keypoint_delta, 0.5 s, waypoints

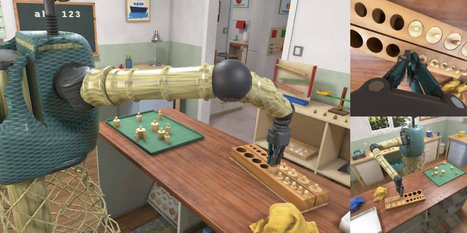R 450 612 1100, -1 100 -1, 43 0 -90, 5. Base. Camera 727, 1 36 93, 100 -3 0

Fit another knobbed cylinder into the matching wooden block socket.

R500513500502499495497499505 B500500500
